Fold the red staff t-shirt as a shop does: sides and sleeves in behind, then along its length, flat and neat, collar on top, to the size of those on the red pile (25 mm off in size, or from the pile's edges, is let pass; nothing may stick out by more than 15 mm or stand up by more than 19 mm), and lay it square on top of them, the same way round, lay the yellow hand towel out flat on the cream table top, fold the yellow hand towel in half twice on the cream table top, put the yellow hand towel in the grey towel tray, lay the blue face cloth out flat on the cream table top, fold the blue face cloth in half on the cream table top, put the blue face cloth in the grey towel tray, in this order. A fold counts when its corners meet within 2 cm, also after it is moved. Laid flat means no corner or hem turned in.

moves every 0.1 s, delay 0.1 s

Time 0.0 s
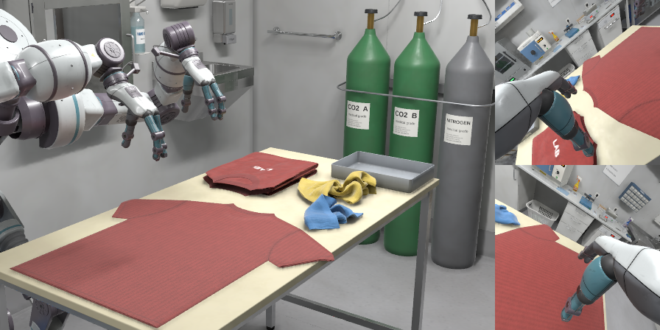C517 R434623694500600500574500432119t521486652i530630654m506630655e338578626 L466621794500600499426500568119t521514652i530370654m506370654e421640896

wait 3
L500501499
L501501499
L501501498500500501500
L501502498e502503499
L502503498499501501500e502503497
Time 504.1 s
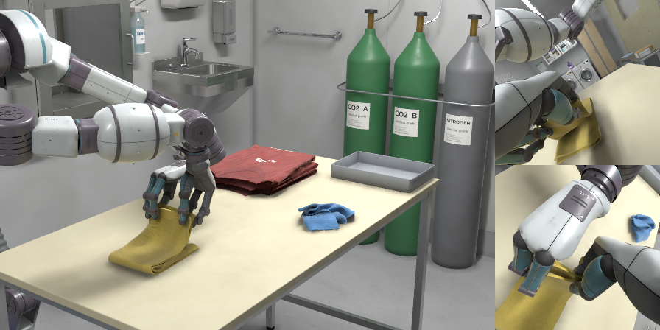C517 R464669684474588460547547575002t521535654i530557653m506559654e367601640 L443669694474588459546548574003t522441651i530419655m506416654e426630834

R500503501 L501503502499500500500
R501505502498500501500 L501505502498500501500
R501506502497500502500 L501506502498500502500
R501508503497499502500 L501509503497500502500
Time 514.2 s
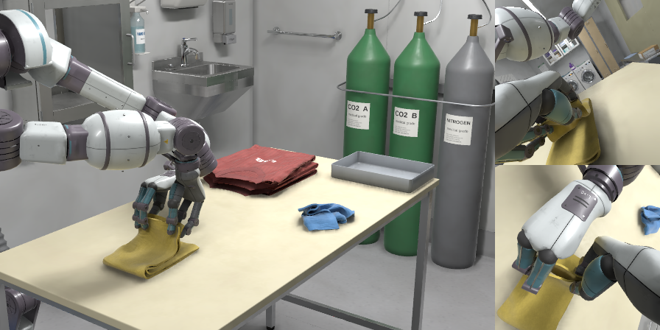C517 R458674676472585456544552573002t521535653i530557653m506559654e362602633 L438674687473585456544552573003t522441651i530419655m506416654e425635830

R506510509495500502500 L506510509496500503500
R505508508496500502500 L505508508496500502500
R504507508497500502500 L504508508497500502500
R504507508497500501500 L505507507497500502500
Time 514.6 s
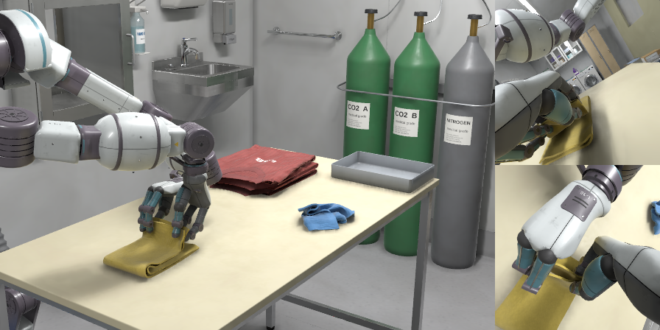C517 R460678680469581450542559569002t521535653i530557653m506559654e368603642 L440678690470581450542559569003t522441651i530419655m506416654e421639832

R505507508496499501500 L505508507497500502500
R505507506497500502500 L504507507498500501500
R504505506498500502500 L504505506498500501500
R503504505498500501500 L503504505498500501500e499501501
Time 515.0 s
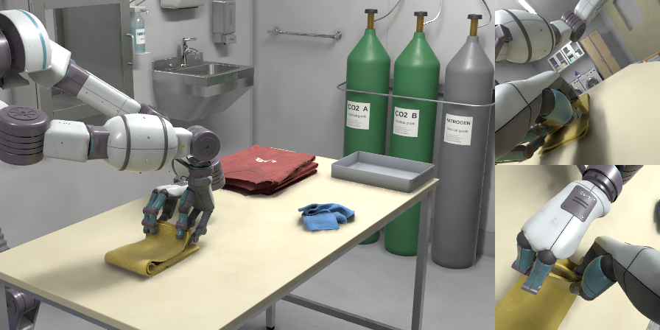C517 R462681683467578447541563567002t521535653i530557653m506559654e371603648 L442681693468578447541562567003t522441651i530419655m506416654e418642833

R502503504 L502503503499500501500
R501502502499500500500 L501502502
hold
hold
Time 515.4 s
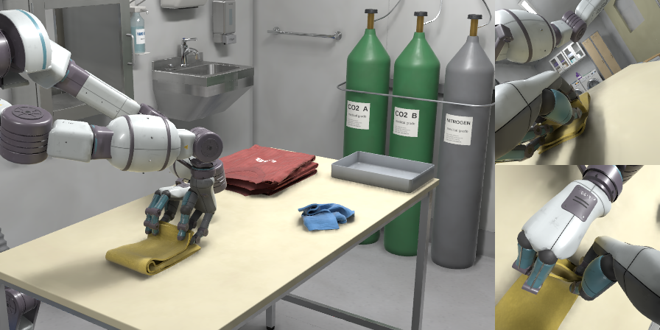C517 R463682684466577445540564565002t521535654i530557653m506559654e373604652 L443682694467577446540564566003t522441651i530419655m506416654e418642833

hold
R501500501e502496502 L501500501
R502500502 L502500502
R502499503 L502500502
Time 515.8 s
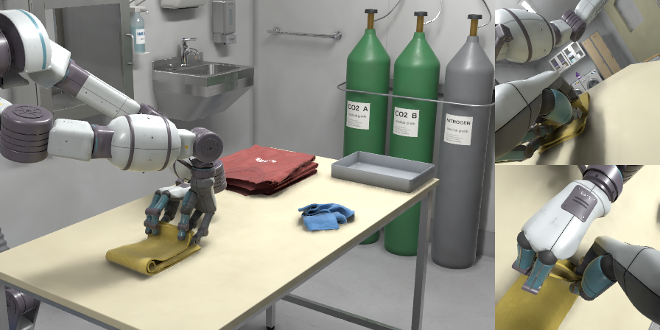C517 R463682685466577445540564565002t521535654i530557653m506559654e373603652 L443682695467577446540564566003t522441651i530419655m506416654e418642833

R501501503 L502501502
hold
L500499501
hold
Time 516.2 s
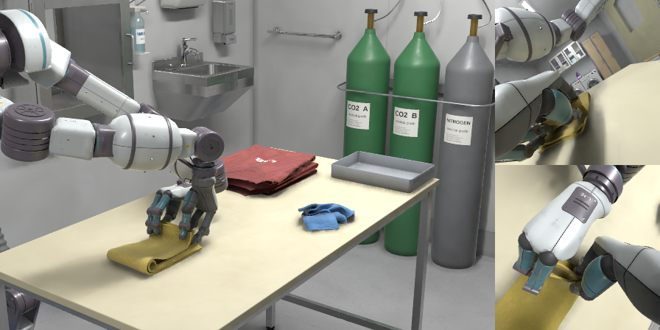C517 R463682686466577445540564565002t521535654i530557653m506559654e374603653 L444682695467577446540564566003t522441651i530419655m506416654e418642833

L500500500
Ri499493497 Li499512497
R500499500t501514497i499502501m500503500 L500500500t501499499i499508498m500501500
R500498499t500504499i500516503m500512501 L500498500t500516502i500502499m500500501
R500497499t500497500i500526502m499527503 L500497500t500526502i500497500m500499501
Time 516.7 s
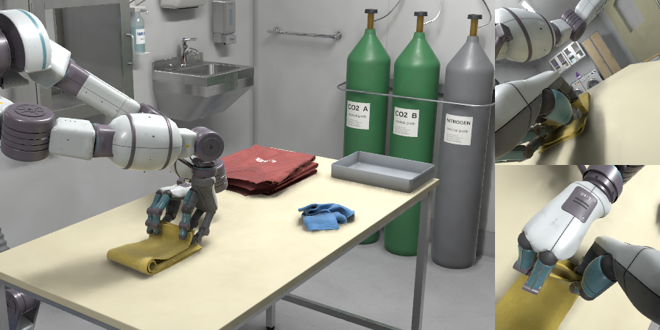C517 R463682685466577445540564565004t521536653i530559654m506561654e374603653 L443682695467577446540564566005t521443651i530419655m506415654e418642833

R499496500t500493500i500524500m500523501 L500496499t500526502i500494501
R499496500i500515499m500513499 L499496499t500516501i500495501
R500496499m500504498 L499496500t500508500i500498500
R500497500i500501500m500502499 L500497500t500505500
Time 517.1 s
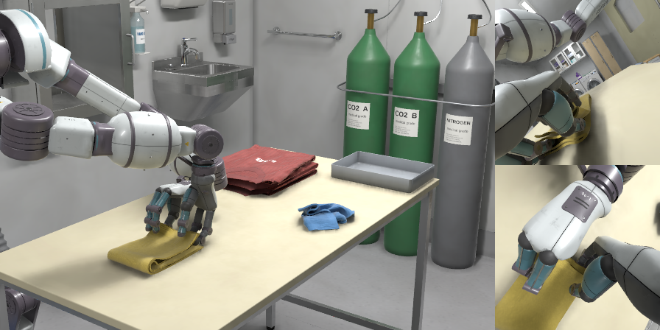C517 R463680685466577445540564565033t521531653i530585655m506585655e373602652 L443680695467577446540563566033t521468653i530415655m506415655e418641833

R500498500m500501500
R500499500m500500501 L500499500
L500499500
R502500503m500499500 L502499503
R504500506 L504500506t500500501
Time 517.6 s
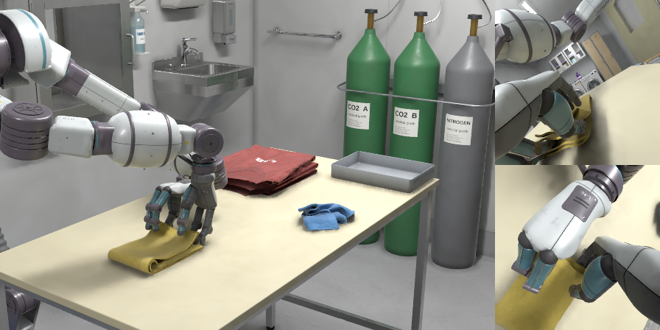C517 R463679685466577445540564565035t521530653i530585655m506586655e373602652 L443679695467577446540564566036t521471653i530415655m506415655e418641834

R506500509 L506501508
R508500510 L507501510
R509501511 L509501512t501500500
R509501513 L509501512e501496505
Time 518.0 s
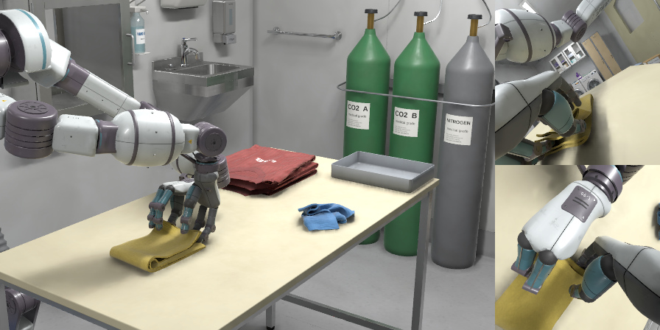C517 R465679688466577446540564565035t521530653i530585655m506585654e375602656 L446679698467577446540564566035t521470654i530415655m506415655e418640835

R508501513 L509501512e501495505
R509500513 L509501512e501496505
R509500511 L509501512e500497505
R507501511 L507501511e500497504
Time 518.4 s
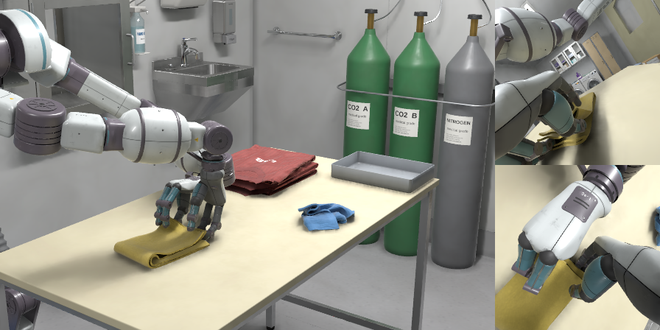C517 R469680694466577445540564565035t521530653i530585655m506585654e379601664 L450680704467577446540564566034t522469653i530415655m506415655e418638837

R506500509 L506500509t499501500e500497503
R505500507 L505501507e500498502
L503501504e500500501
R501500501
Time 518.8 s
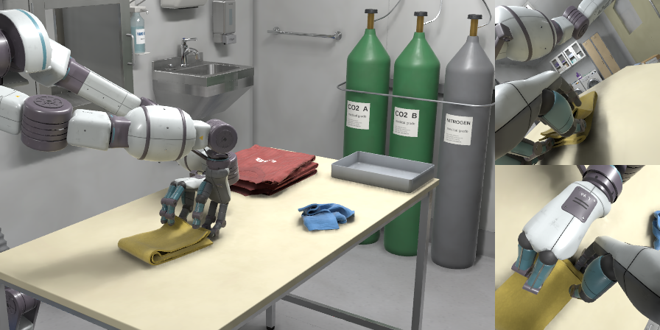C517 R472680698466577445540564565035t521530653i530585655m506585654e381601670 L452680708467577446540564566034t521469653i530415655m506415655e418637839

Lt500501500
hold
hold
R501499501 L501499501
R502497502 L502497502t500502500
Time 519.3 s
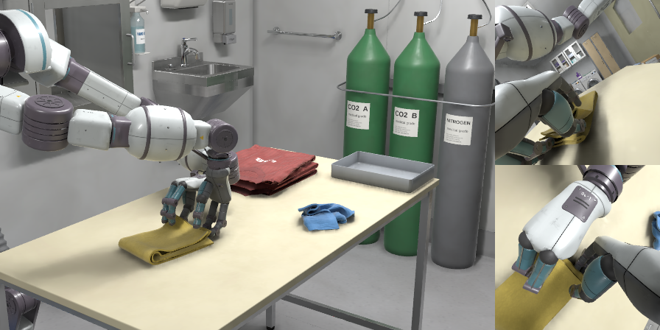C517 R472680698466577445540564565035t521530653i530585655m506585654e381601670 L453680708467577446540564566033t521469653i530415655m506415655e418637839

R503495504 L503495503
R503494505 L503494505
R504492506501500500500 L504493507t500499500
R505491506502500499500 L505494508
